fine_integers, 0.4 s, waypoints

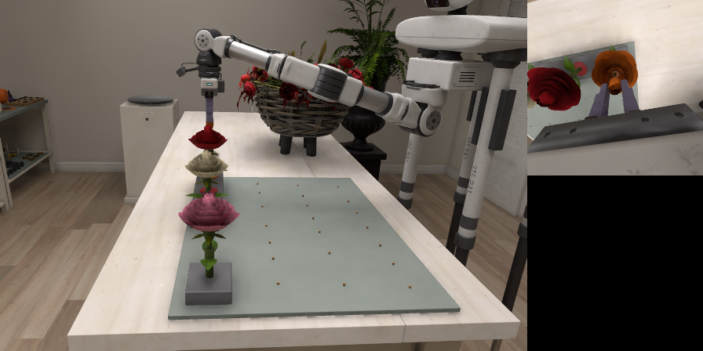R 874 -167 1133, 0 0 -100, -17 -99 0, 22. Base. Camera 1086 1049 1381, -29 -90 -33, -95 30 4
87431,-16687,113266,31263,-2639,1,2209,0,0,0

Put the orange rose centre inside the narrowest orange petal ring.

87388,-16653,111219,31261,-2636,0,2171,2,2,0
